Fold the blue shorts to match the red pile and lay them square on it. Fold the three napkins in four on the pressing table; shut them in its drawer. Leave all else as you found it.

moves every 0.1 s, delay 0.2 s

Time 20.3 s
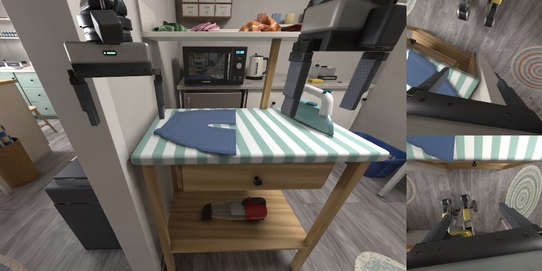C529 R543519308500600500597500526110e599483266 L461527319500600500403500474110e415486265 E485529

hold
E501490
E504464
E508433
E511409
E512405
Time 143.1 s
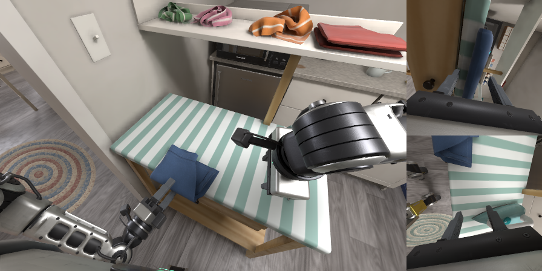C549 R534580293507595532519467593054e602532280 L473619304556499583500400500057e392571276 E509549

L500483501496500502500
L501484502495500502495
L503490505494500503500
L504496507495500503500
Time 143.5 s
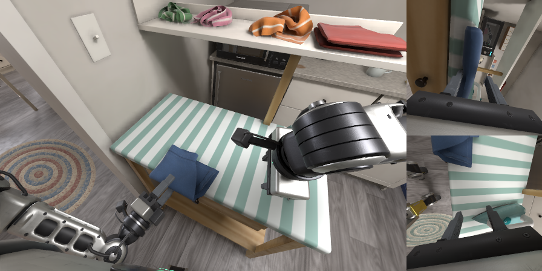C549 R534580293507595532519467593054e602532280 L473613304556505583502400504046e389566276 E509549

L504499508497500501500
L504501506498500501500
L502501504
L501500502499501500497
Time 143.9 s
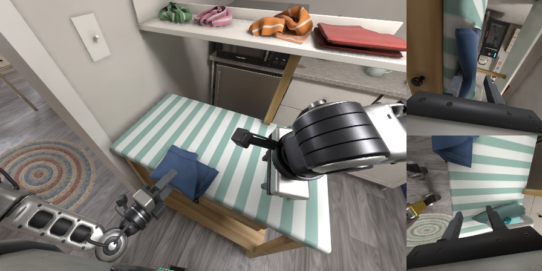C549 R534580293507595532519467593054e602532280 L475611307556512582505401511046e387563277 E509549

hold
L500500500500500500500
hold
hold
hold
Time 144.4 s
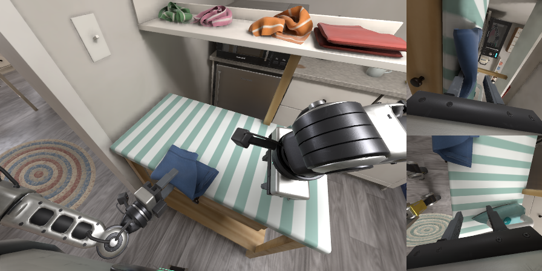C549 R534580293507595532519467593054e602532280 L475611308556514582506401512043e387563277 E509549

hold
L500502499500500500490
L499505499501500500478
L499507499
L500506499500499499490
L500506499500499499490e504503503
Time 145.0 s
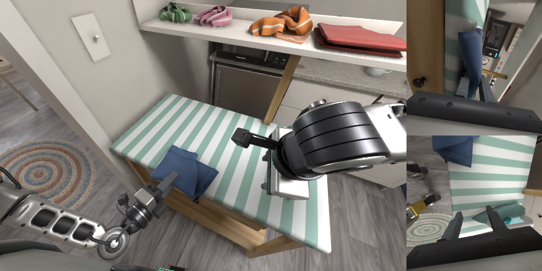C549 R534580293507595532519467593054e602532280 L475613308556513582506401511021e387563277 E509549

L500506499500500500494
L499504499500500501494
L500501499500500500495
L500500500500500500495
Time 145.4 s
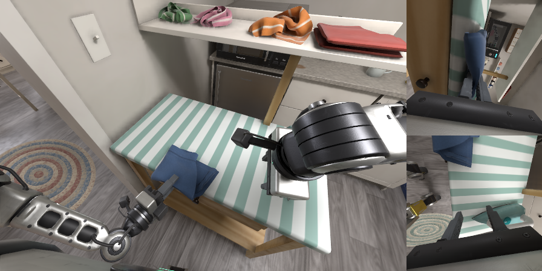C549 R534580293507595532519467593054e602532280 L475615307556512582506401511010e389565278 E509549

L500500500500500500495
hold
L500500500
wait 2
L501497503497500501500
L503493507494500503500
L505489511491500505500
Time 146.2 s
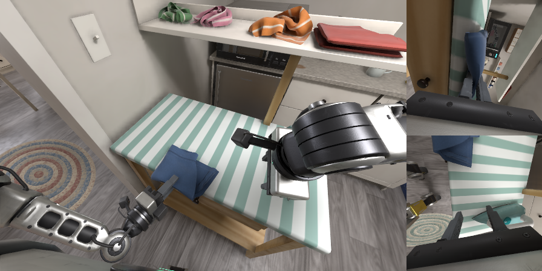C549 R534580293507595532519467593054e602532280 L475616307556513582506401512010e389565277 E509549

L506486513488500506500
L507483515487500506500
L508481516486500507500
L508480516485500507500
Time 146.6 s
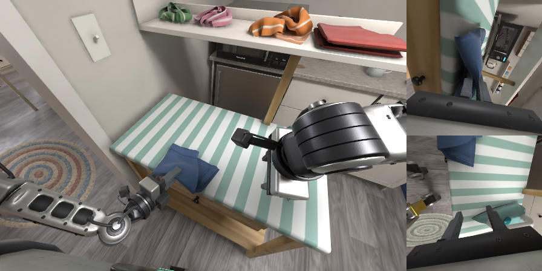C549 R534580293507595532519467593054e602532280 L477610312554530579513405527010e386559279 E509549

L508479515486500506500e503475519
L508479516488500506500e506475521
L510479517489500505500
L511478517490500504500
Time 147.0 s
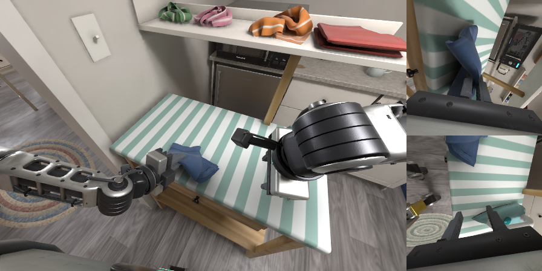C549 R534580293507595532519467593054e602532280 L481601319550550570522414546010e386549285 E509549

L510477517491500505500
L510476517491500505500
L510476516490500504500
L509476515490500504500
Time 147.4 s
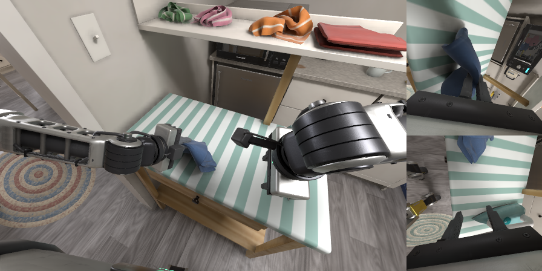C549 R534579293507595532519467593054e602532280 L485591327546563562529423557010e390539294 E509549

L509475515491500504500
L509473514494500503500
L509472514
L509471514e509480505
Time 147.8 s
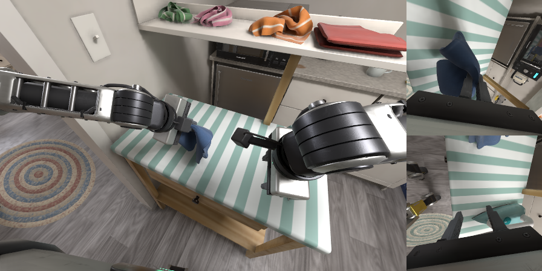C549 R534579293507595532519467593054e602532280 L490579334542574553533433567010e395527300 E509549

L508471514501500499500
L509470514502500499500
L509470514502499499500
L508469514502500499500
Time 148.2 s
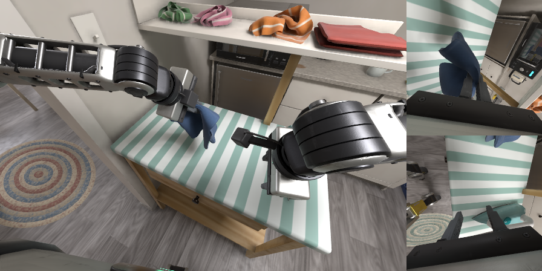C549 R534579293507595532519467593054e602532280 L494566340542574553533434567010e399519302 E509549

L508469513502500499500
L507469512502500499500
L507469512502500499500
L506468511502500499500e506485500
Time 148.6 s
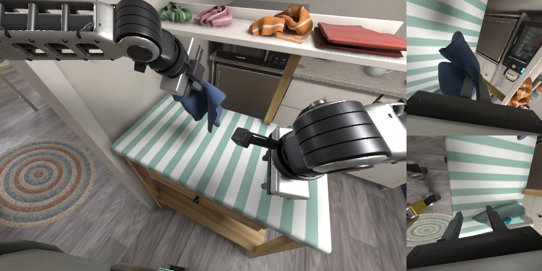C549 R534579293507595532519467593054e602532280 L498553346543572555532431565010e402513303 E509549

L504468510502500499500e506484499
L503468510503500499500
L503468509503500499500
L502468509503500498500
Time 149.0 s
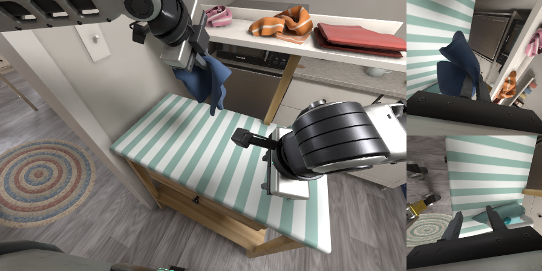C549 R534580293507595532519467593054e602532280 L500539351544570557531429563010e405507303 E509549

L501468508503500498500
L500467508503500498500
L500466508504500499500
L500467507504500499500e505487497
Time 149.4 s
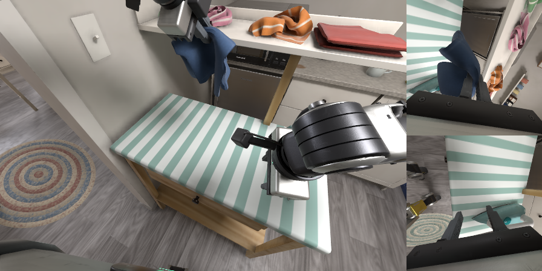C549 R534580293507595532519467593054e602532280 L500525354546566560530426560010e407503303 E509549

L500467507503500498500e504487496
L499466507503500498500
L498466506503500498500
L497468506503500499500
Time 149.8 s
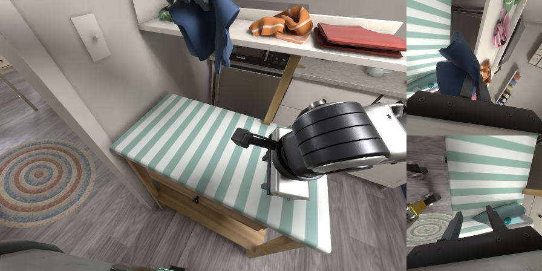C549 R534580293507595532519467593054e602532280 L500510358547562563528422556010e409498302 E509549

L497471505503499499500
L498477503
L498484502502500499500
L499492501
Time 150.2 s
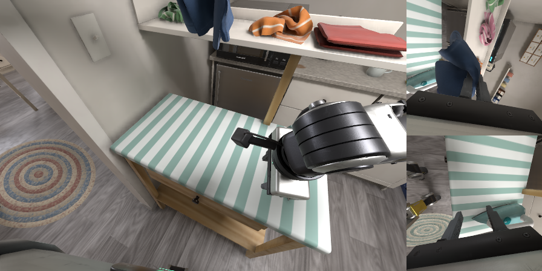C549 R534579293507595532519467593054e602532280 L499496360548559565526419553010e411494301 E509549

hold
hold
L500500500
hold
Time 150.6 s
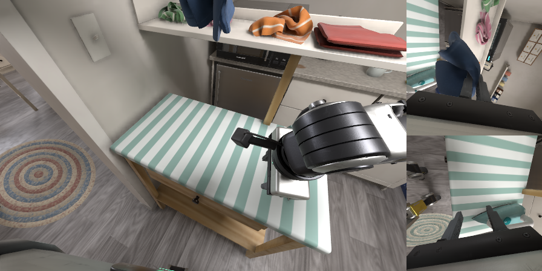C549 R534579293507595532519467593054e602532280 L499493360548558566526419552010e412493301 E509549

hold
hold
hold
hold
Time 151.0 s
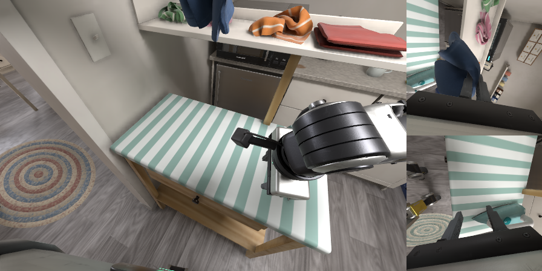C549 R534579293507595532519467593054e602532280 L499493360548558566526419552010e411493301 E509549

hold
hold
hold
hold
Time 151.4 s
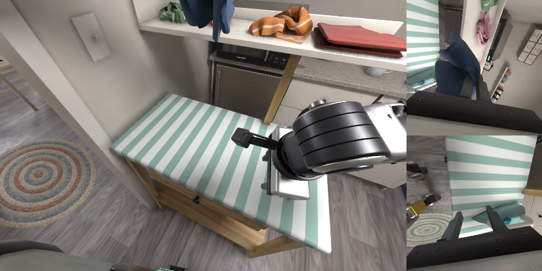C549 R534579293507595532519467593054e602532280 L499494360548558566526419552010e411493301 E509549

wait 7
B500500497
B500500490
B500500481
B500500472
L501499500 B500500464
R501500500 B500500456
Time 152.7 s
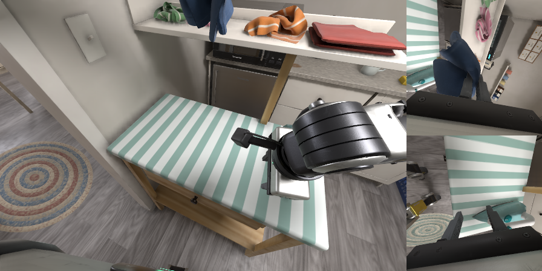C549 R534579293507595532519467593054e602532280 L499494360548558566526419552010e412493301 E509549

B500500448
L501500500 B500500441
B500500435
R500500500500501500500 L501500500 B500500430
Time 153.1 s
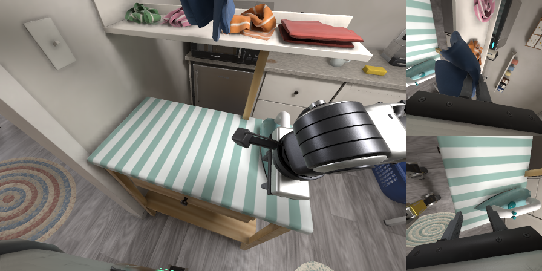C549 R534579293507595532519467593054e602532280 L499493360548558566526419552010e412493301 E509549

B500500426
L501500499500501500500 B500500423
B500500421
B500500421
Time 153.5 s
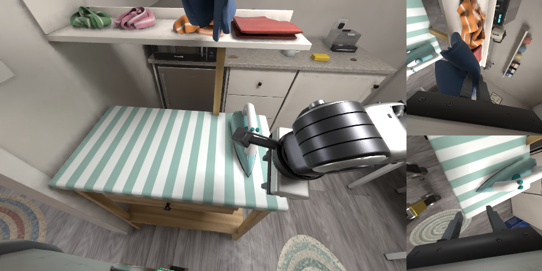C549 R534579293507595532520467592054e602532280 L499493360548558566526419552010e412493301 E509549

B500500421
B500500422
B500500425
B500500429
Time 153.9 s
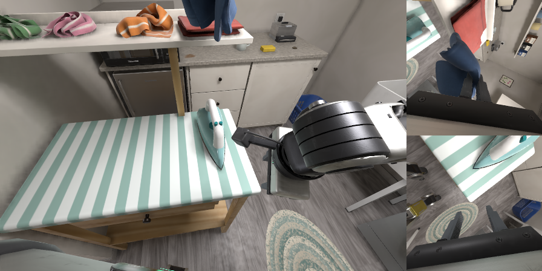C549 R534579293507595532520467592054e602532280 L500494360549558565526419552010e412493301 E509549

L499499500 B500500433
B500500438
B500500444
B500500452
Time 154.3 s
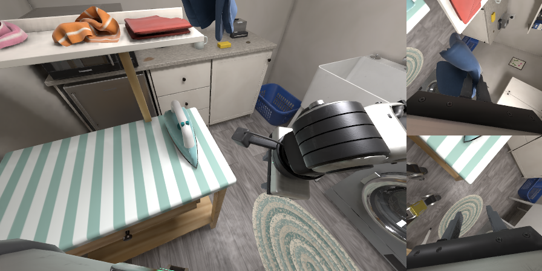C549 R534579293507595532520467592054e602532280 L499494360549558566526419552010e412493301 E509549

B500500460
B500500468
L498500500 B500500477
B500500486
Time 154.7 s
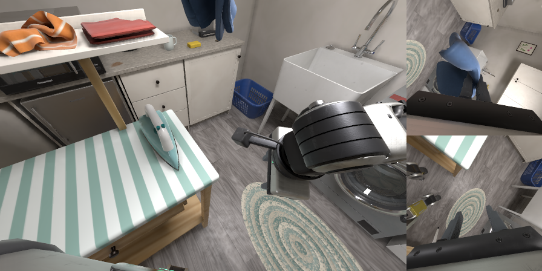C549 R534579293507595532520467592054e602532280 L499493360549558566526419552010e412493301 E509549

R499500500500499500500 L498500500500499500500
hold
hold
hold
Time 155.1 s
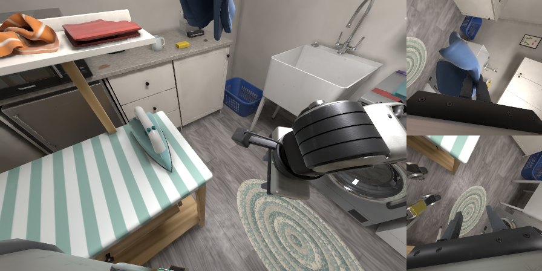C549 R534579293507595532519467593054e602532280 L499494360548558566526419552010e412493301 E509549

hold
hold
E503493
E511471
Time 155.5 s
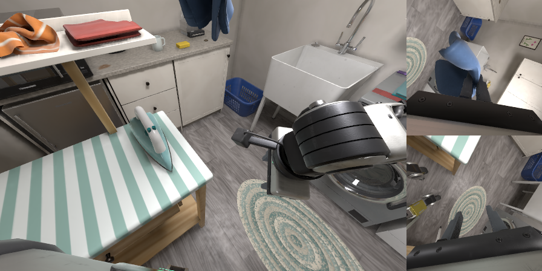C549 R534579293507595532519467593054e602532280 L499494360548558566526419552010e412493301 E509549

E522439
E533408
E540388
E540386
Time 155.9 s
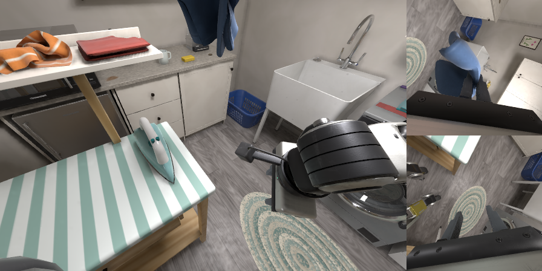C543 R536582290508595532522467592054e604534274 L504496359551558564528419551010e414495302 E511543

E535403
E523435
hold
hold
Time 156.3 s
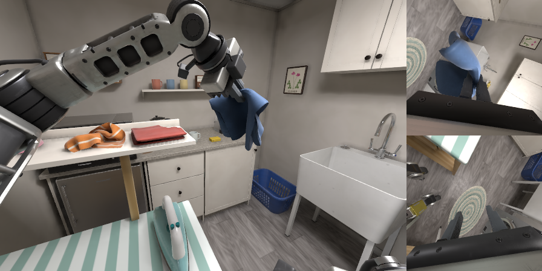C515 R546593279513595530537467587054e610545252 L525507352561558555536419546010e428506311 E520515

hold
hold
hold
hold
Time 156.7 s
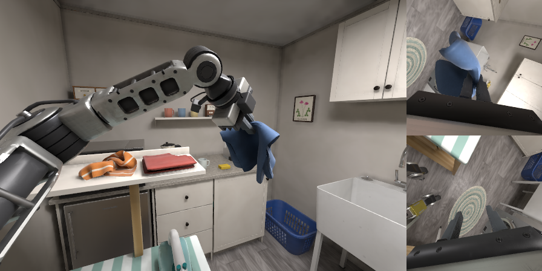C509 R548595277514595529541467585054e611548247 L531509351563558552538419545010e431509314 E523509

hold
L494499502500497500500
L488497504500494500500
L481495507500490500500
L475495509500487500500
L471494511500485500500
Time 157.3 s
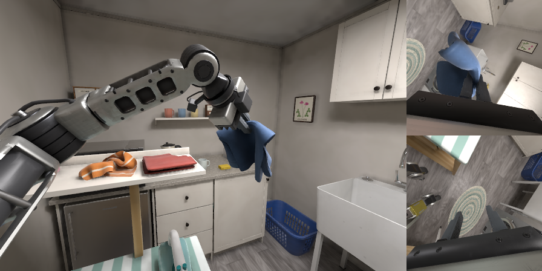C509 R548595277514595529541467585054e611548247 L527509352559558556535419547010e430508313 E523509

L469494512500484500500
L469495513500483500500
L469495514500483501500e493493493
L470496515500483501500e494493493
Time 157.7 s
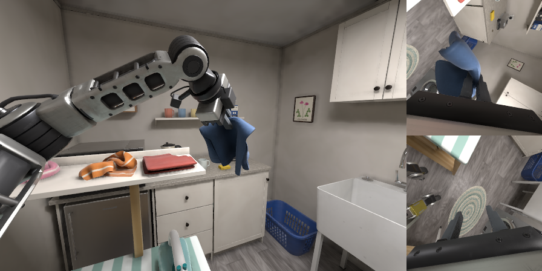C509 R548595277514595529541467585054e611548247 L514506357545558568523419554010e426507311 E523509

L470496515500483500500e495495495
L471496516500483500500
L471496517500483500500
L473497518501483500500
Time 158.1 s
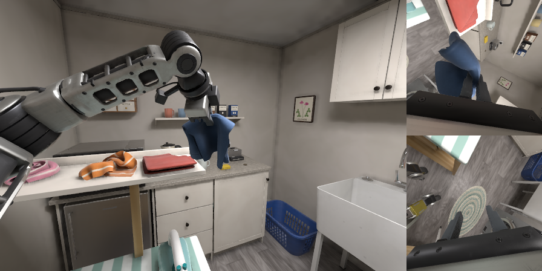C509 R548595277514595529541467585054e611548247 L501504364526558577508419558010e423504309 E523509

L474498519501483500500
L475498519500483501500
L476498520500484500500
L478499521501485500500e507496500
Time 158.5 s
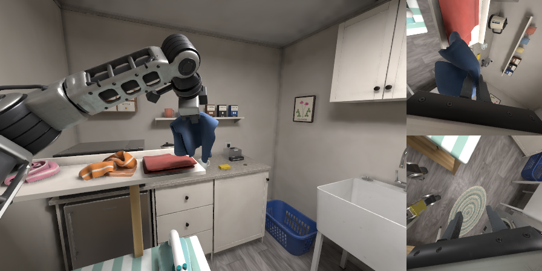C509 R548595277514595529541467585054e611548247 L488503372505558581493419558010e423503308 E523509

L479500523501486501500
L481499524501492501500
L483501525502498500500
L482501526502500500500
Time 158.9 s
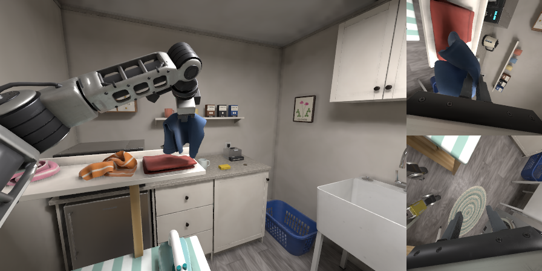C509 R548595277514595529541467585054e611548247 L479503382487557581482418555010e427502309 E523509

L482501527502500501500
L483501527503500501500
L483502527
L482503528502500501500
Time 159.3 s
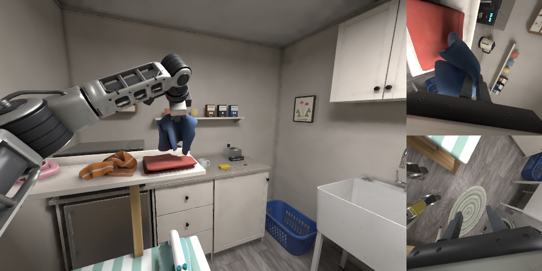C509 R548595277514595529541467585054e611548247 L471504394486555582482417553010e426505310 E523509

L482503528503500501500e501504503
L482504528e503504503
L481503528502500500500e505505504
L483504527503500501500
